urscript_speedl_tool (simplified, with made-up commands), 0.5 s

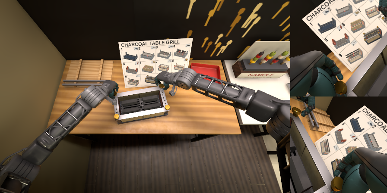R 96 696 376, -1 100 2, -68 -2 73, 32, tips 15 23 124, 24 71 126, 6 70 126, -10 41 66. L -176 694 326, 1 100 2, -17 3 -98, 32, tips 15 -24 124, 24 -70 125, 6 -71 126, -10 -40 66. Base. Head 1 66. Camera 824, 0 91 40, 100 0 0

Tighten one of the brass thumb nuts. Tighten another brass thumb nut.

right: speedl(in_tool([-0.001, 0.000, 0.000, 0.00, 0.01, -1.02]), a=5)
right: rq_move(169)
right: set_thumb([0.000, 0.000, 0.000])
right: set_index([0.000, 0.000, 0.000])
right: set_middle([0.000, 0.000, 0.000])
right: set_ring([0.000, 0.000, 0.000])
left: speedl(in_tool([0.001, -0.001, 0.000, 0.00, -0.02, -0.96]), a=5)
left: rq_move(170)
left: set_thumb([0.000, 0.000, 0.000])
left: set_index([0.000, 0.000, 0.000])
left: set_middle([0.000, 0.000, 0.000])
left: set_ring([0.000, 0.000, 0.000])
set_base([0.000, 0.000, 0.000])
set_head([0.00, 0.00])
